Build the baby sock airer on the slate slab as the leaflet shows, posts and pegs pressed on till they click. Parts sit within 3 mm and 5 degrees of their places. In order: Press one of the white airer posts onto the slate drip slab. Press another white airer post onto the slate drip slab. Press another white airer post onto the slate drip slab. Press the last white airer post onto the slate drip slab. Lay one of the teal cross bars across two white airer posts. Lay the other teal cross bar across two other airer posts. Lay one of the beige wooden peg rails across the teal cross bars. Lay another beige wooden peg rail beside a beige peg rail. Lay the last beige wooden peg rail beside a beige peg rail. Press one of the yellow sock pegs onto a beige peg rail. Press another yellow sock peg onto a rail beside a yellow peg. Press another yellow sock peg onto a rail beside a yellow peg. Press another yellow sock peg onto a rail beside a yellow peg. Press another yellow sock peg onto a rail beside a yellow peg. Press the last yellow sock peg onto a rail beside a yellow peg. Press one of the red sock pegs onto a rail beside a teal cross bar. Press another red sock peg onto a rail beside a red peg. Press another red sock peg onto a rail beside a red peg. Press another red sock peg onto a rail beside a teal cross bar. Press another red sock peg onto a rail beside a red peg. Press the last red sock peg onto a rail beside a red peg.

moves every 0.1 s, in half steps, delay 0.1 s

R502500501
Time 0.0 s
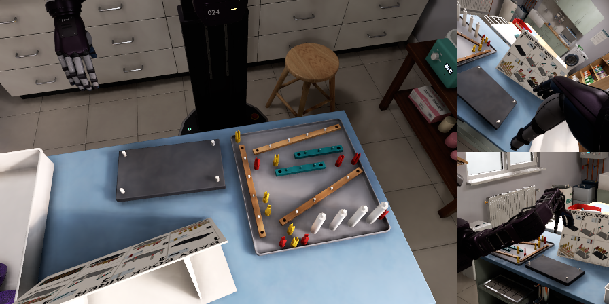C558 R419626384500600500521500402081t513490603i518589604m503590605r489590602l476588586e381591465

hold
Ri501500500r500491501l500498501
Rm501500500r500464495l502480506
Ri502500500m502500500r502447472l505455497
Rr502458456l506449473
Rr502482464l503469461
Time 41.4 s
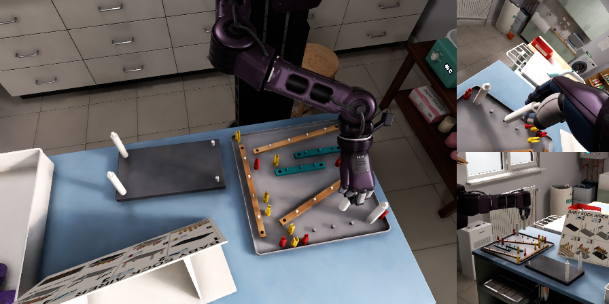C558 R556661327500600496513496401011t513526604i520550605m506550605r492533549l482533545e491605379

R381486542r499501499l500501499
R381494542
R383502543
R383508543r500501499l500501499
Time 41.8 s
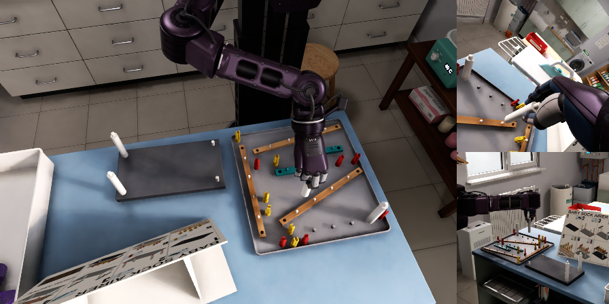C558 R533659334500600496513496401011t513526604i520550605m506550605r491534548l482534544e468604385

R383512543e393496560
R381516542e396496570
R381520542e404500576
R385524544e410504582
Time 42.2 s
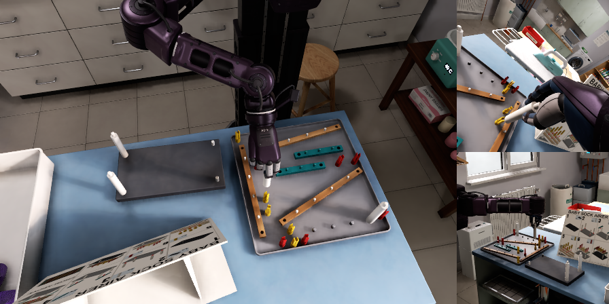C558 R510662342500600497513497401011t513526604i520550605m506550605r492535548l482535543e448603398

R390528542e424504581
R401528537
R416528531
R436524524
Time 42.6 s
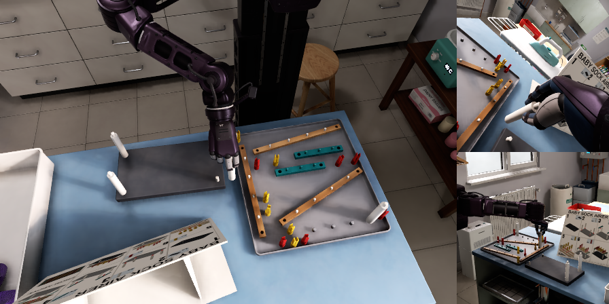C558 R491668349500600497513497401011t513526604i520550605m506550605r492535548l482535543e435604413

R459522516
R477516510
hold
hold
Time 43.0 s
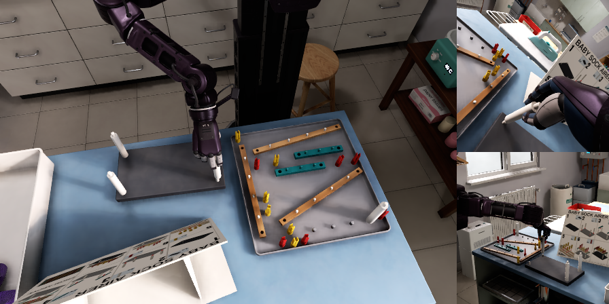C558 R484671351500600497513497401011t513526604i520550605m506550605r492535548l482535543e432605417

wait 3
R503498499
hold
R503500499
hold
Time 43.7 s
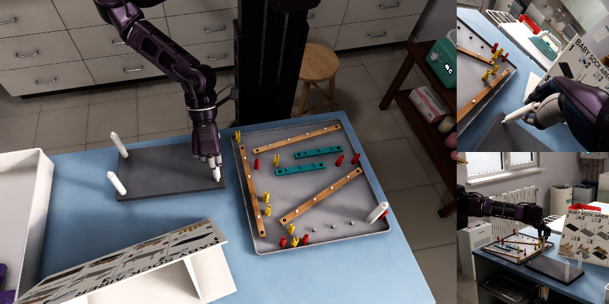C558 R484671351500600497513497401011t513526604i520550605m506550605r492535548l482535543e433605417

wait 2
R503498503499500502500
R504500506
R504502506498500504500
R502506505
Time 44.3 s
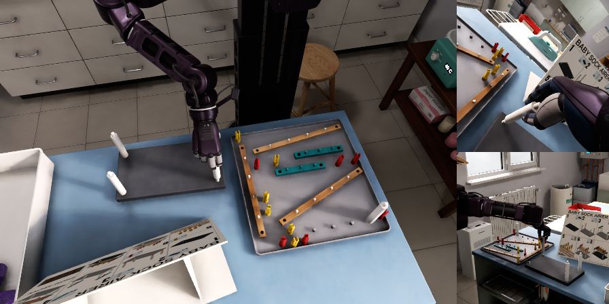C558 R485671352499600497513497401011t513526604i520550605m506550605r492535548l482535543e433605417

R503510503
R501512503
R502510501
R502510501
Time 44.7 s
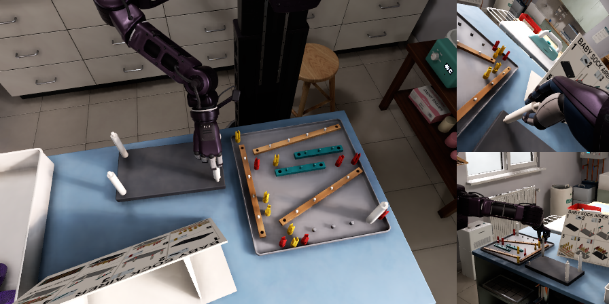C558 R485673352498600497513497401011t513526604i520550605m506550605r492535548l482535543e433606417

R504510502
R502510501
R502508501
hold
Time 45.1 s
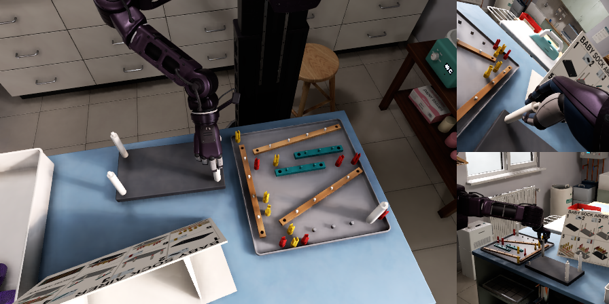C558 R485675352498600497513497401011t513526604i520550605m506550605r492535548l482535543e433607416

hold
hold
Rt502514496i499493498m499492497r500501499
R502502501t503519493i498491497m499490495
R502506501t503520493i498490497m499490495
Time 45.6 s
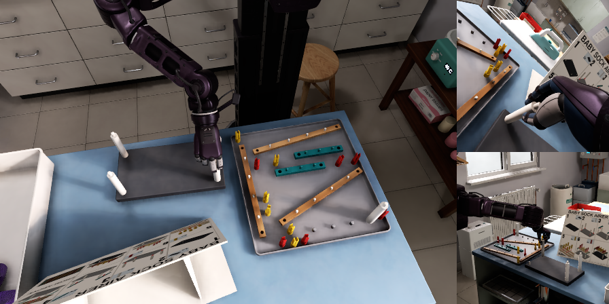C558 R485676352498600496513497401010t514527604i521550605m505549605r492536547l482535543e433607416

R502510501t502520492m499489495
R501510503i498490496
R501510503
R501510503
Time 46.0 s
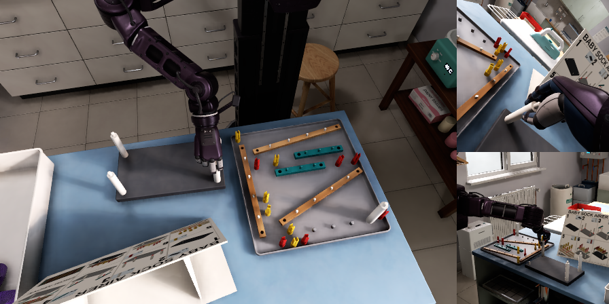C558 R485677352498600496513497401010t514527604i521549605m505549605r492536547l482535543e434608416

R502512501
R502514501
R502518501
R499520502
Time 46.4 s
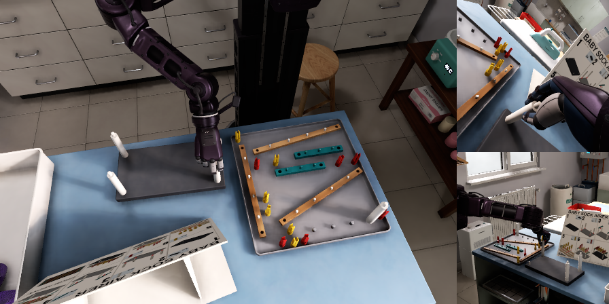C558 R485678352498600496513496401009t514527604i521549605m504549605r492536547l482535543e434608415

R499520502
R501502498500500500500
R503500499
hold
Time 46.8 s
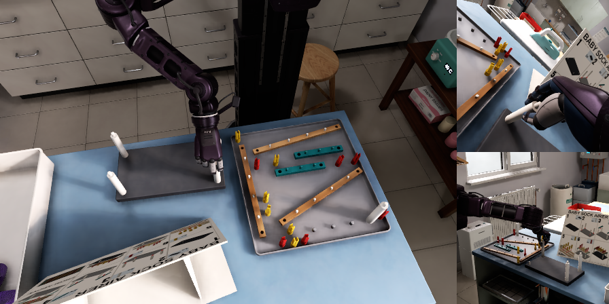C558 R485678352499600495513496401009t514527604i521549605m504548605r492536547l482535543e434608416

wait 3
R502502501502500501500t501518494i498491497m500492496
R502500501t500508498i499496499m500496499
R502498501t500499500i500501500m500501500
R502496501t500497500i500502500m500502500
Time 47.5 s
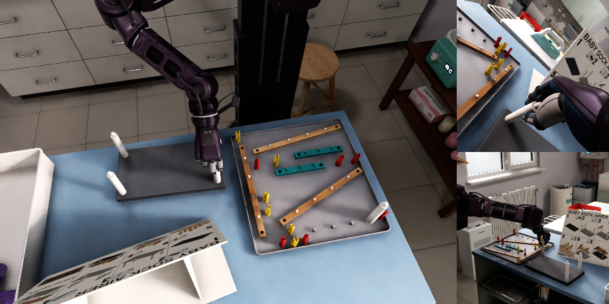C558 R485678352498600496513496401011t514526604i521550605m504549605r492536547l482535543e434608416

R502488501t500496500i500504500m500504500
R502478501t500491500i500511500m500511500r500499502l500499502
R504460502t499493500m500511500r500498505l500499504
R506444500t499496500i499506500m501507500r500500504
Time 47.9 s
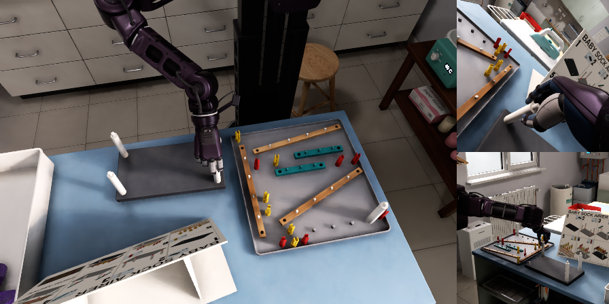C558 R485675352498600496513496401025t514519604i521558605m504557605r492535548l482534544e433607417

R512418498m501502500r500500502
R519400497r500500502l500500501
R531386493500498500500l500500501
R543384489500496500500l500500501
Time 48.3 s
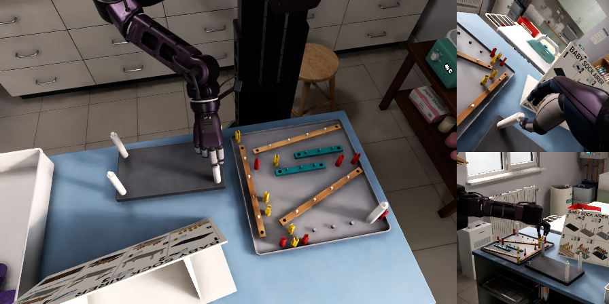C558 R487659351498600496513496401032t513517604i520561605m505561605r492534552l481534547e432602417

R558388485500494500500r500500502l500500501e526460463
R570396481503494499500l500500501
R583404477500494500500r500500502l501500501
R592416475500494500500l501499502
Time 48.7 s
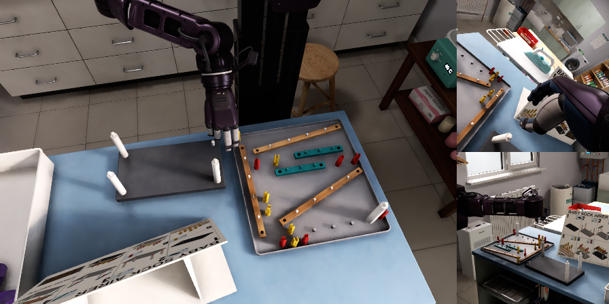C558 R498638348499600497516497401032t513517604i520561605m505561605r492534554l481534548e439595408

R604426473500492500500e570442434
R609436471501492498500e581426438
R614450469500492500500e589436441
R616464470500492500500e594458443
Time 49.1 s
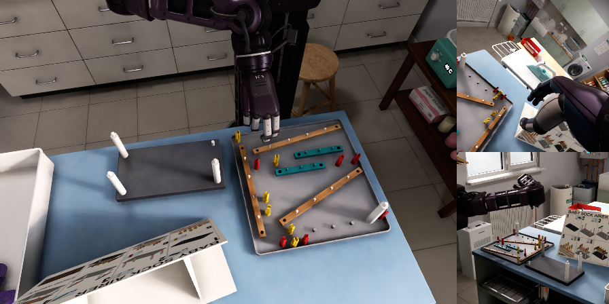C558 R517625342500600497521497402032t513517604i520561605m505561605r492534555l482533550e454583396

R622478470500490500500e600476446
R623492468501490498500e602486451
R623506468499490497500e607496455
R623518468499492497500
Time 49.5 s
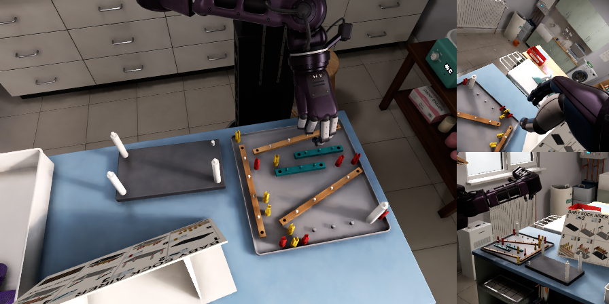C558 R540621336500600498527498404032t513517604i520561605m505561605r492534555l482533550e474579386

R618534470498492499500
R613548471498492499500
R604562473498492499500
R597576475499492497500
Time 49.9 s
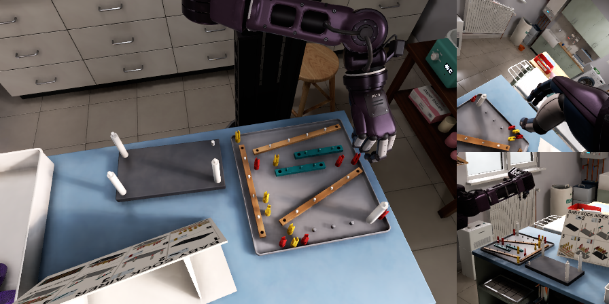C558 R562628330500600498532498405032t513517604i520561605m505561605r492534555l482533550e495584380

R584590478499492497500
R572600482498494499500
R558610485
R546616488498498499500
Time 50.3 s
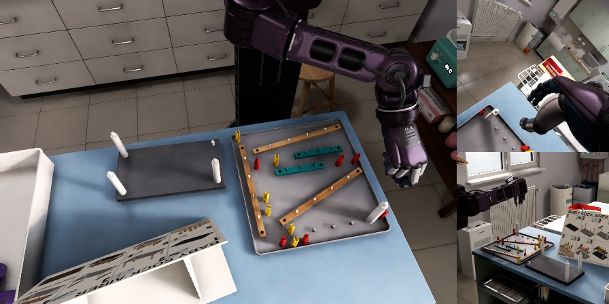C558 R578645325501600498536498407031t513517604i520561605m505561605r492534555l482533550e510597379

R531610493498498499500
R519596497
R509580499
R502562501
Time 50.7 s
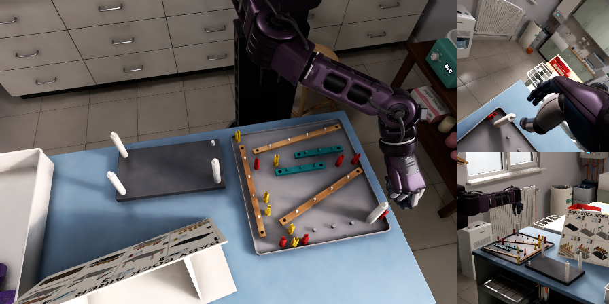C558 R584665323501600498537498407031t513517604i520561605m505561605r492534555l482533550e518609381

R501538503
hold
hold
hold
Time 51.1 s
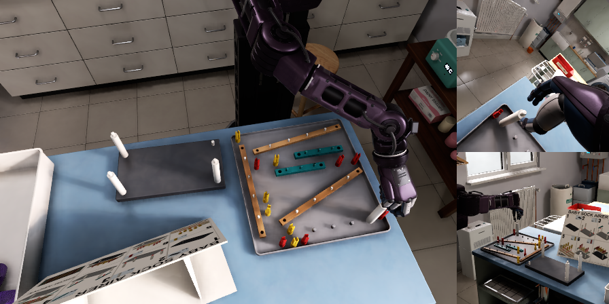C558 R584671323501600498537498407032t513517604i520561605m505561605r492534555l482533550e519612382

hold
hold
R499498502
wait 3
R499528502500498500500t500504500i500495500m500495500e507510503
R499556502
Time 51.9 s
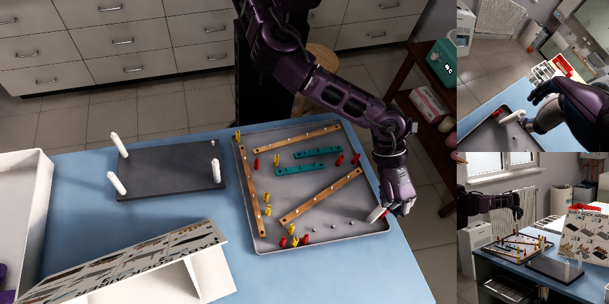C558 R584671323501600498537497407031t513517604i520561605m505561605r492534555l482533550e519612382

R500562504t500504501i500495500m500495500
R501544503t500503501i500495500m500495500
R499522502498500499500t500504500i500495500m500495500
Rt500505500i500495500m500495500
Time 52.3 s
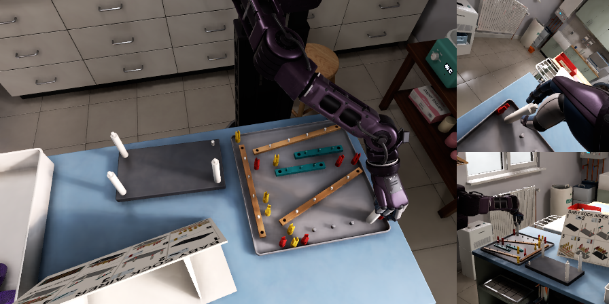C558 R584682323501600498538498408019t513522605i520554605m505554605r492534555l482533550e521618384

Rt500506500i500494500m500495500
Rt500503500i500496500m500495500
Rt500500499i500500499m500494500
R501500503t500507498i499496499m500498499
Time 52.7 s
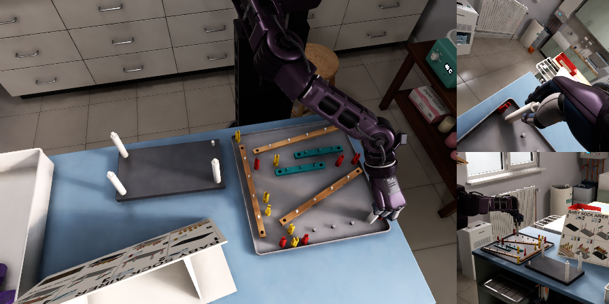C558 R583682323501600497538497408013t513524605i520550606m505549606r492534555l482533550e521618384

Rt501513497i499495499m500498498r500500498l500500498
Rt501513497i499495499
R501496503t501511497i499494498m499496498r500500498l501500498
R501480503r500500498l501501498
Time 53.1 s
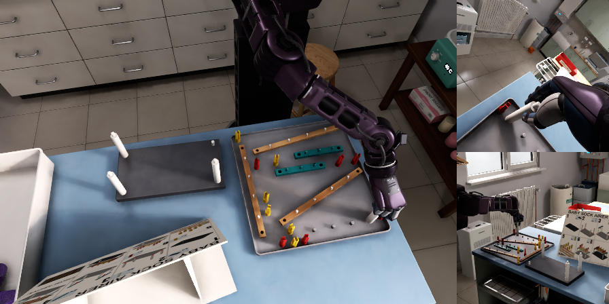C558 R583682323501600497538497408011t513526605i520550606m506550606r492534553l482533548e521618384

R501460503r500500498
R501434503
R500420504i498493498r500500498l500500498
R497432514r500500498
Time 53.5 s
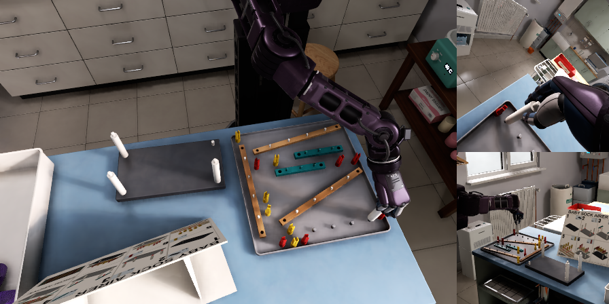C558 R584674323501600497538497408011t512526605i520550606m505549605r492534552l483534546e518612381

R491460527t502511497m500495498r500500498l500500498
R489498539i499492497r500500498l500500498
R488522545r500501498
R490532539l500501499
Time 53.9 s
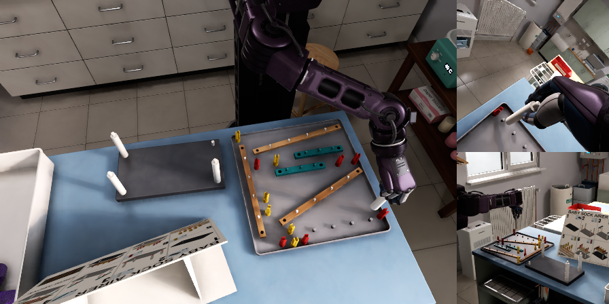C558 R582668328501600497538497408011t512526605i520550606m505549605r492534549l482534544e512609380

R495524528t502512496
R497512514r499501499
hold
Rt502513496
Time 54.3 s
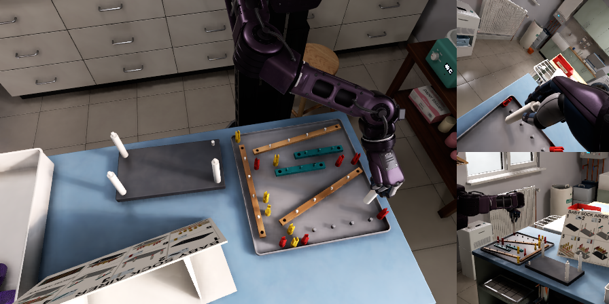C558 R581672333501600497538497408011t512526604i520550606m505549605r492535548l482534543e509611380

Ri498492497m500495497
hold
R503496503
R503486503e502484501
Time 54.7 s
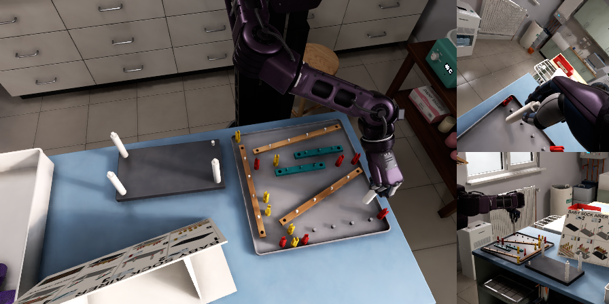C558 R580672333501600497538497408010t512526604i520550606m505548605r491536547l482535543e510611380

R501470503e500468500
R501454503e500456500
R501442503e498450499
R501438503e498446499
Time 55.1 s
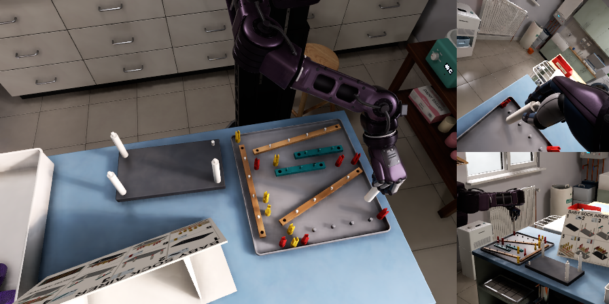C558 R581666333501600497538497408010t512526604i520550606m505549605r491536547l482535543e509604380

R499444502e500446500
R499450502e500450500
R502448501e502448501
R501448503e502450501
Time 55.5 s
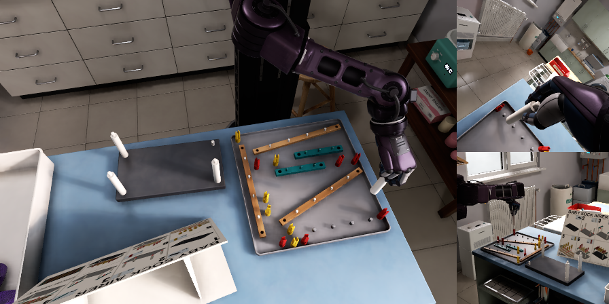C558 R581655333501600497538497408010t512526604i520550606m505549605r491536547l482535543e509594380

R501448503e502448501
R501448503e500450500
R501448503e502450501
R501458503e504456502
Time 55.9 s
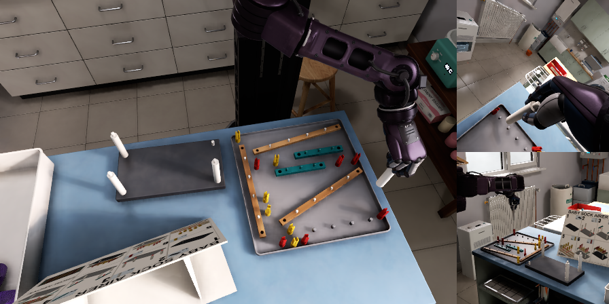C558 R581645333501600497538497408010t512526604i520550606m505549605r491536547l482535543e509584380

R501474503e504468502
hold
hold
hold
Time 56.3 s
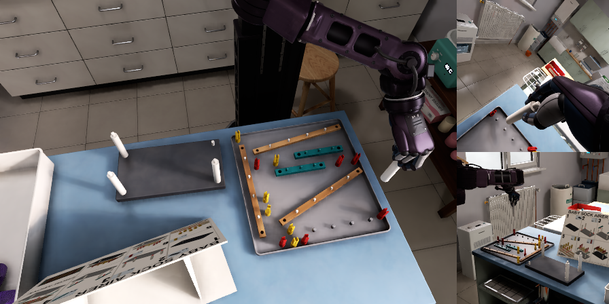C558 R581641333501600497538497408010t512526604i520550606m505549605r491536547l482535543e510580380

hold
Ri498491497m500496498
hold
R493496508500502500500
R479494513500504500500
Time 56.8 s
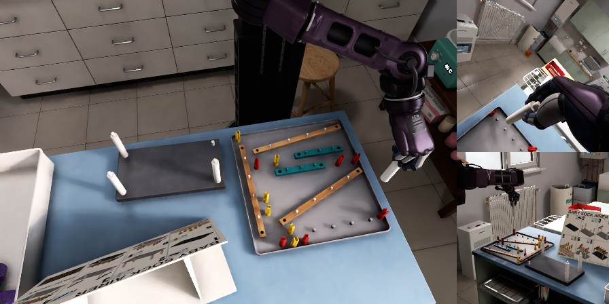C558 R580641333501600497538497408011t512526604i520550606m505549605r491536547l482535543e509580380

R456498523500506500500
R434506534499510502500
R413514544500512500500
R402520551500516500500
